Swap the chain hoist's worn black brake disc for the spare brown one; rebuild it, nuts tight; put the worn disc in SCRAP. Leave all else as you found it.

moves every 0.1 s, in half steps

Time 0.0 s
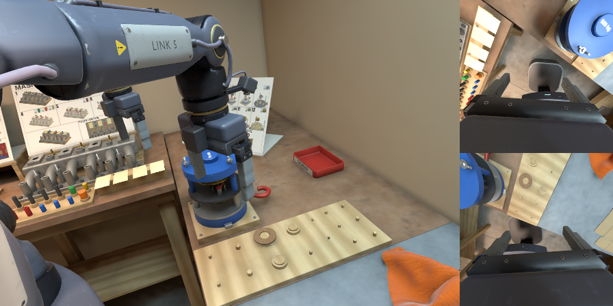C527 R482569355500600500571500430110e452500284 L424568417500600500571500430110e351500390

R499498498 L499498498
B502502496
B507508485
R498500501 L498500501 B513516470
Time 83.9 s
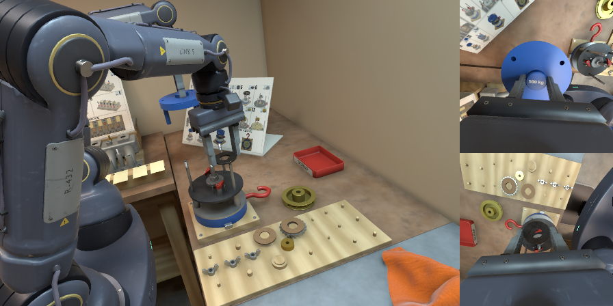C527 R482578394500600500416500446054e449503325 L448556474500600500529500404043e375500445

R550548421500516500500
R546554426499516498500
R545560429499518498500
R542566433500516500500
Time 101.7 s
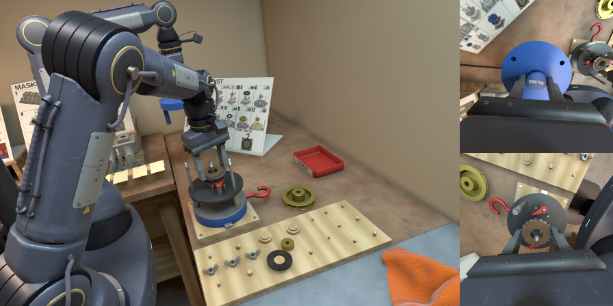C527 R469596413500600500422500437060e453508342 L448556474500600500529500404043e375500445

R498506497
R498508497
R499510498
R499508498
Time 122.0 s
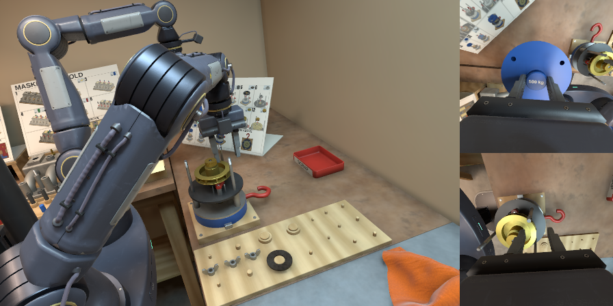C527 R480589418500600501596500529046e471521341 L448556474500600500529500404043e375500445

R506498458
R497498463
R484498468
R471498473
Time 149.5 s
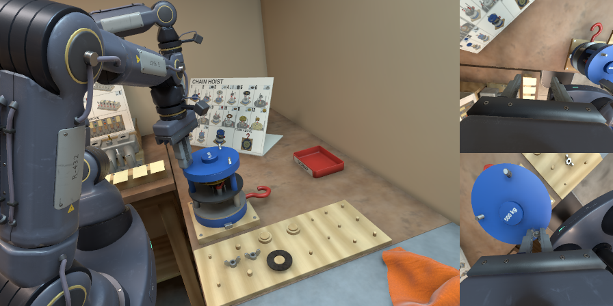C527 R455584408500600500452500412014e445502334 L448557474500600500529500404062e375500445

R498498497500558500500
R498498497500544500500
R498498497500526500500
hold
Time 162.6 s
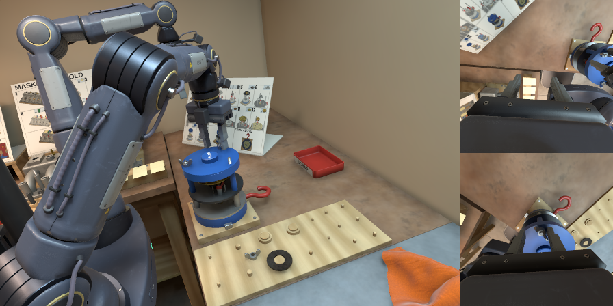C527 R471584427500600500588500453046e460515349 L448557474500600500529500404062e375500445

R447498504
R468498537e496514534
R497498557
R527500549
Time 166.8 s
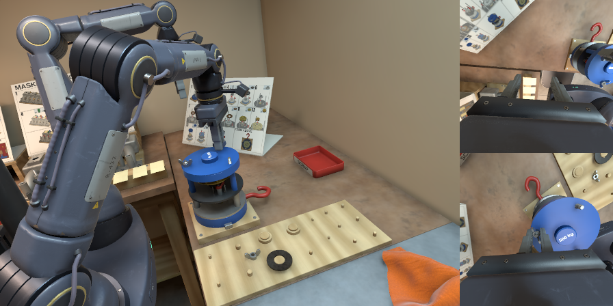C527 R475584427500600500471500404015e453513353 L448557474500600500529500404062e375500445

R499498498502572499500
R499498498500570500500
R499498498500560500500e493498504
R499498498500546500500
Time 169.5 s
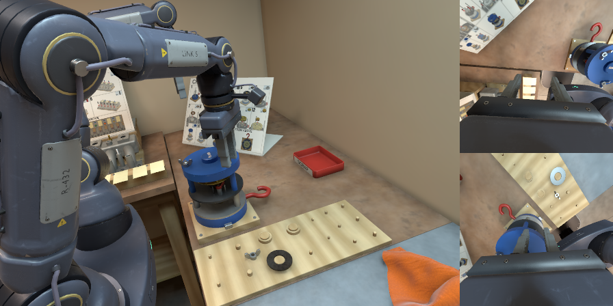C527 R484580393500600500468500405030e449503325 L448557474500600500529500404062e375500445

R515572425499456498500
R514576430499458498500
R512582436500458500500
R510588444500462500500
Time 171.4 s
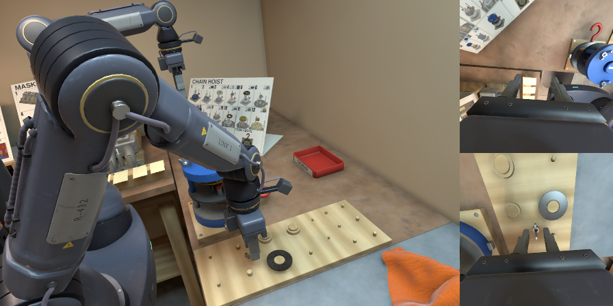C527 R489625369500600500526500404030e463511320 L448557474500600500529500404062e375500445

R498524501
R499514498
hold
hold
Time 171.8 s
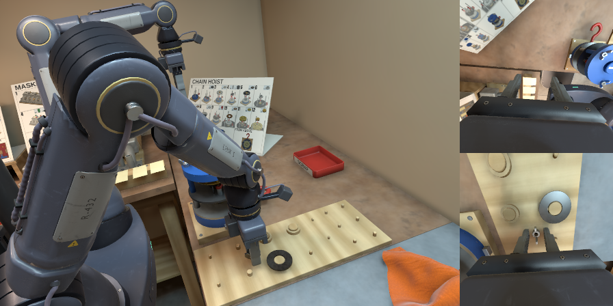C527 R489628369500600500526499403030e464512322 L448557474500600500529500404062e375500445

R497498499502500499470
hold
hold
hold
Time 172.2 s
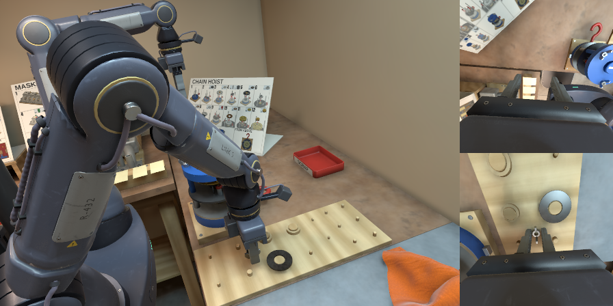C527 R489628369501600500526500403015e464512322 L448557474500600500529500404062e375500445

hold
hold
R499496498
R499484498
R500468500
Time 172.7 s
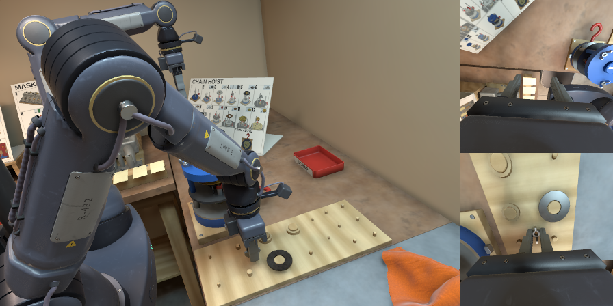C527 R489626369501600500526500403015e463512321 L448557474500600500529500404062e375500445

R499440503
R496418509
R495410519
R493410529
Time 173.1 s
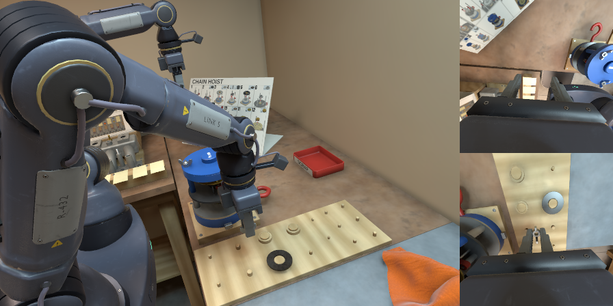C527 R489608373501600500526500403015e456507316 L448556474500600500529500404062e375500445

R490412540
R488418548
R489420554
R488424560
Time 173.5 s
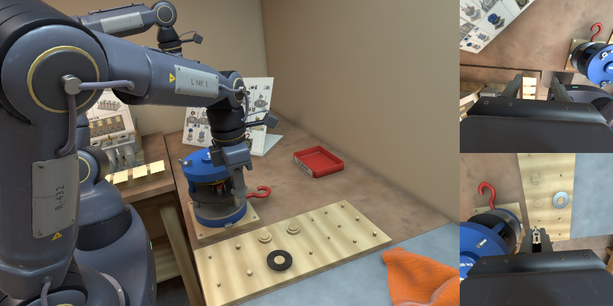C527 R486590384501600500526500403015e452504318 L448557474500600500529500404062e375500445

R486430565
R485438568
R485448575
R485464575
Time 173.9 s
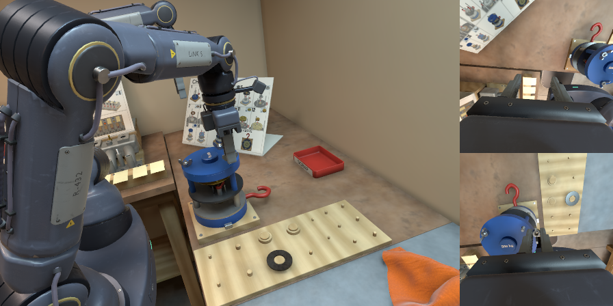C527 R483578400500600500526500403015e452505327 L448557474500600500529500404062e375500445

R490492552
R494516522
R498516505
hold
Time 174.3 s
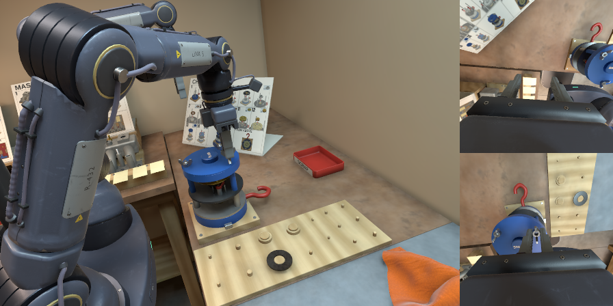C527 R482580405500600500526500403015e454506333 L448557474500600500529500404062e375500445

hold
R498498497
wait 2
R499502498e509504500
R499504498
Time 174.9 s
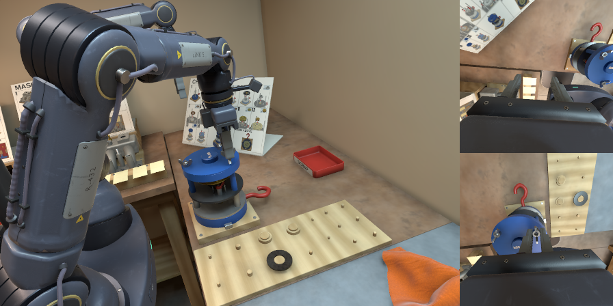C527 R482580405501600500526500403015e455507333 L448556474500600500529500404062e375500445

R499508498
R497508499
R499512498
R498514497
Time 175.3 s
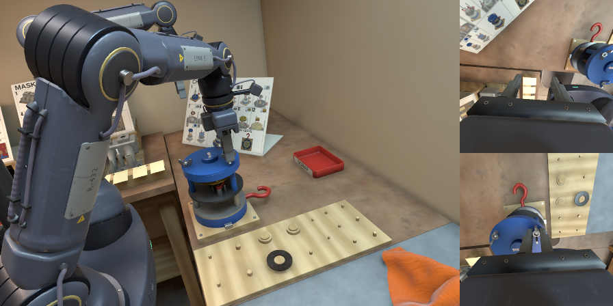C527 R482582405501600500526500403015e455507333 L448557474500600500529500404062e375500445

hold
R499502498500500500500
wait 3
R499500498500500500515
hold
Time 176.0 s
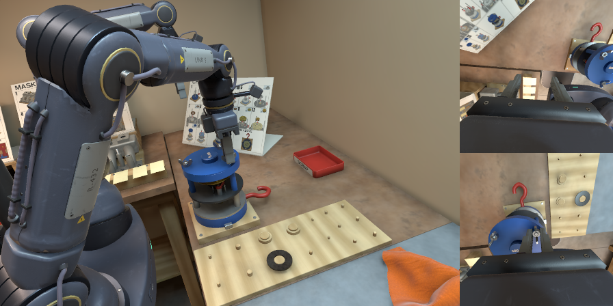C527 R482583405500600500526500403015e455507333 L448557474500600500529500404062e375500445

hold
hold
hold
hold
R499500498500476500516
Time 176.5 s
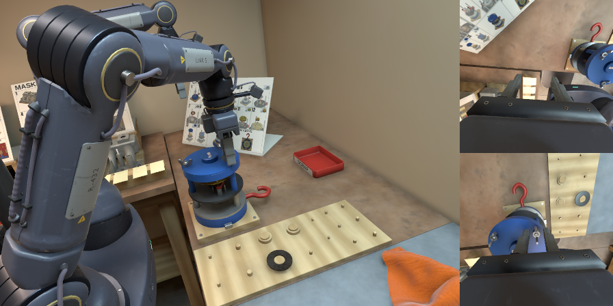C527 R482583405500600500526500403030e456507333 L448557474500600500529500404062e375500445

R499500498500434500500
R499502498500404500500
R498502497500396500500
R511500503500418500500
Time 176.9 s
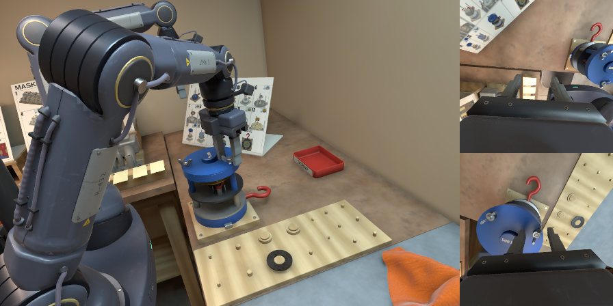C527 R482584405500600500577500437046e459509332 L448557474500600500529500404062e375500445

R533498514500460500500
R548500507
R550500490
R533498465
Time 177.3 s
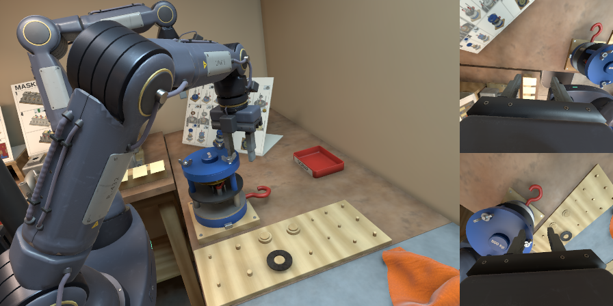C527 R491584406500600500587500451046e463513334 L448557474500600500529500404062e375500445

R507498443
R478498444
R454498459
R449498494
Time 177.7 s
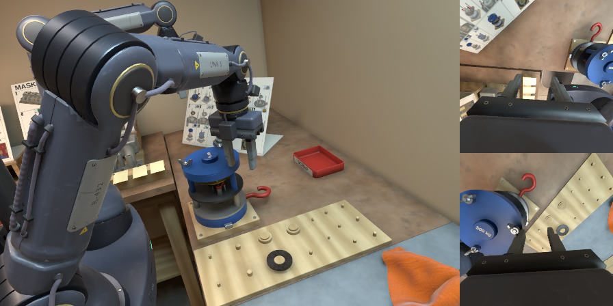C527 R488584396500600500587500451045e460509325 L448556474500600500529500404062e375500445

R462498531
R487500551e518518540
R521500557
R541500536
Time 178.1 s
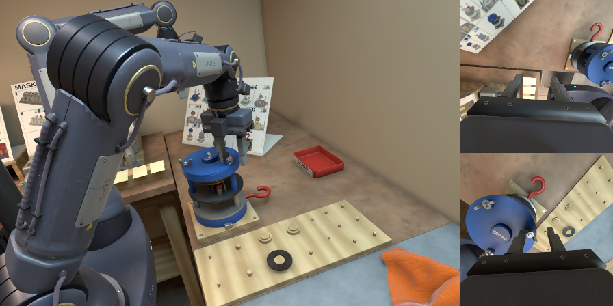C527 R486584405500600500587500451046e462512332 L448556474500600500529500404062e375500445

R548498500
R533498465
R506498441
R477498442
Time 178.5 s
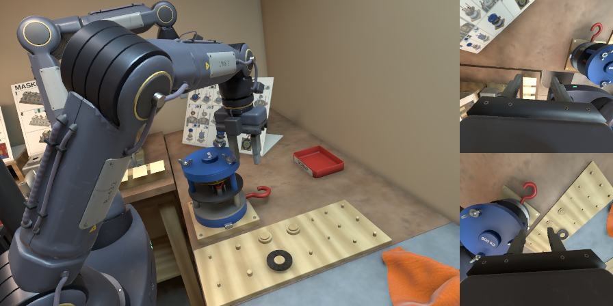C527 R492584401500600500587500451046e463512329 L448557474500600500529500404062e375500445

R452498463
R449500499
R465500536
R493500552
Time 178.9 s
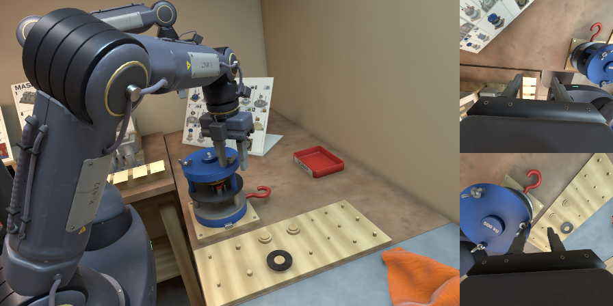C527 R484584399500600500587500451045e459509327 L448556474500600500529500404062e375500445

R525498557
R545498532
R548500496
R531500462
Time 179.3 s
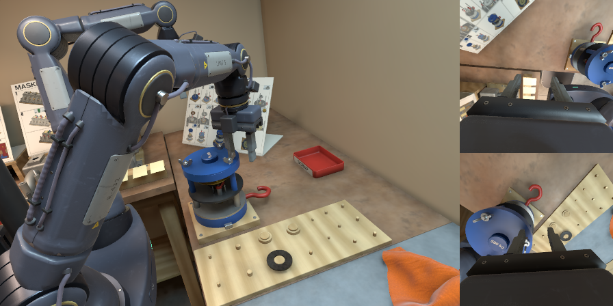C527 R491584406499600500587500451046e464513334 L448557474500600500529500404062e375500445

R503498441
R473498444
R451498466
R450500501
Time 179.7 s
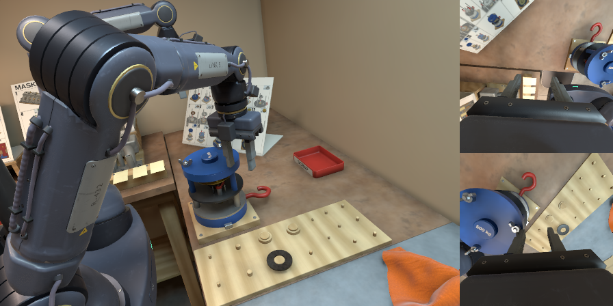C527 R488584396500600500587500451045e459509325 L448556474500600500529500404062e375500445

R468500537
R494500554
R529498555e532528549
R547498531
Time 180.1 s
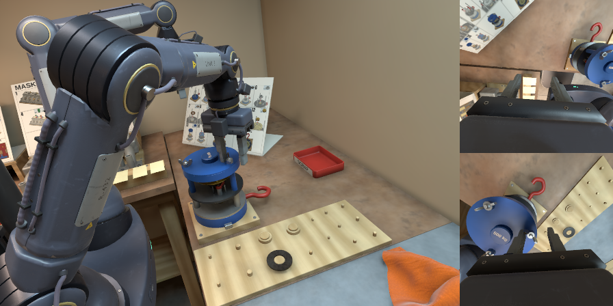C527 R486584405500600499587500451046e462512332 L448556474500600500529500404062e375500445

R549500493
R528500459
R498500439
R470498446
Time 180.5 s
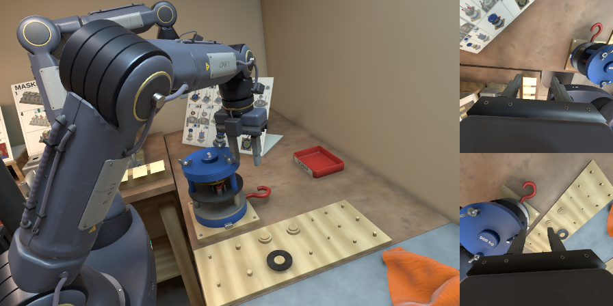C527 R492584400500600500587500451046e463512328 L448557474500600500529500404062e375500445

R451498470
R451498507
R470498540
R494500554
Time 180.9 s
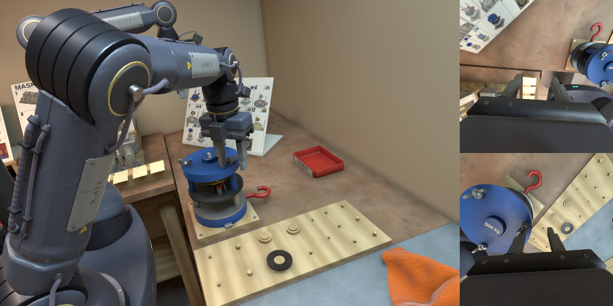C527 R484584399500600499587500451046e460509327 L448556474500600500529500404062e375500445

R519500554
R530500533
R530500513
R510498501
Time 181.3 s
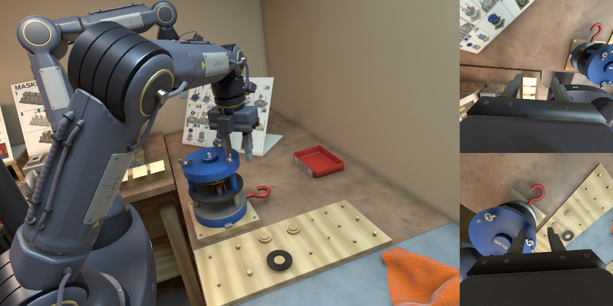C527 R489584408500600500587500451046e463513335 L448557474500600500529500404062e375500445

R482498496
R464498493
R462498482
R473498481
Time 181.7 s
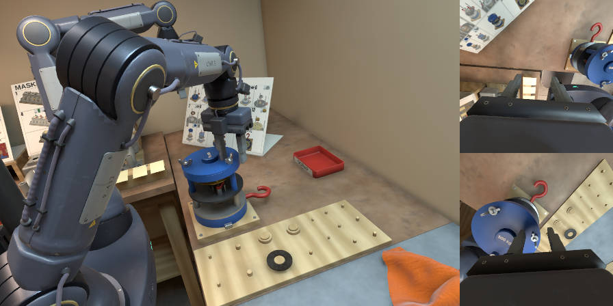C527 R484584406500600500587500451046e461511332 L448557474500600500529500404062e375500445

hold
hold
R497500499500500500460
R496498497500500500460
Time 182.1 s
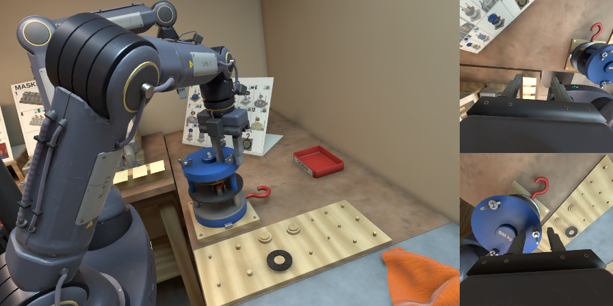C527 R482584405500600500587500451046e460510331 L448557474500600500529500404062e375500445

R498498497500500500460
R499498498500500500463
hold
hold
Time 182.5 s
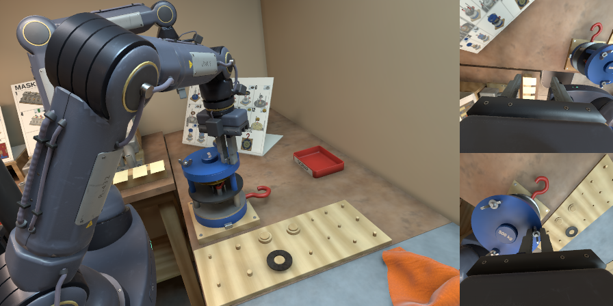C527 R482584405500600500587500451015e460510331 L448557474500600500529500404062e375500445

hold
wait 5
R499498498500516500500
R499498498500536500500
R499498498502564499500
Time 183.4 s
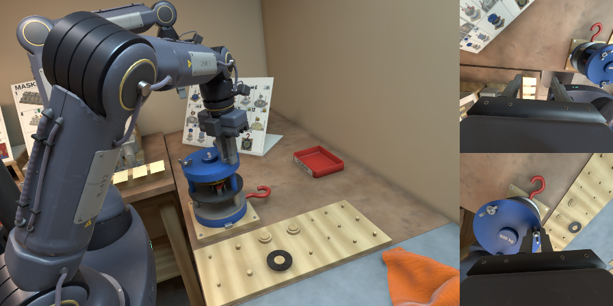C527 R482584405500600500576500435015e459510332 L448557474500600500529500404062e375500445

R499498498502588499500e487492505
R499498498500600500500
R499498498500602500500
R499498498500594500500
